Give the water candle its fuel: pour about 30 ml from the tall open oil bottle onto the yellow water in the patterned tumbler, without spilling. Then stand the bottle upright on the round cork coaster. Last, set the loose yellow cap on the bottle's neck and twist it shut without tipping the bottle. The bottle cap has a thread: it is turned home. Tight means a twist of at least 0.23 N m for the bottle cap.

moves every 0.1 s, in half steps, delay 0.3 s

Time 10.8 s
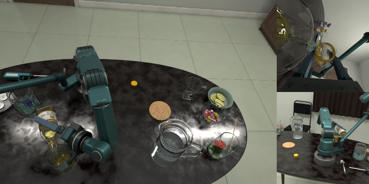C555 R433652315413524543472404498054

hold
hold
hold
R500504500496500499500
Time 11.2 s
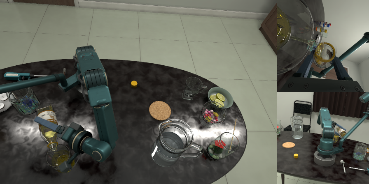C555 R433652315413524543472404498054

R500510500491500495500
R503518499482500490500
R503526497475500486500
R503526497468500483500
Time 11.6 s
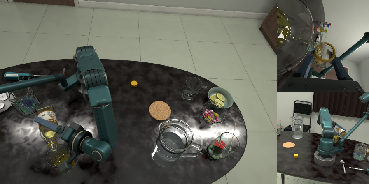C555 R433652315413524543472404498054

R501522496466500483500
R501516498468500483500
R501512498475500488500
R503508499482500492500
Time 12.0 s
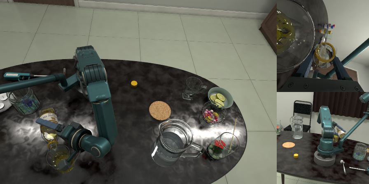C555 R433656315415536539465407511054

R503506497489500494500
hold
R500500500
hold
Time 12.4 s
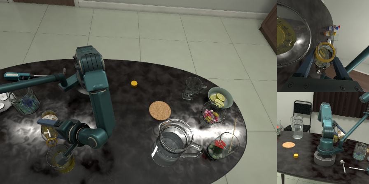C555 R433659315419549531458413527054

hold
hold
hold
hold
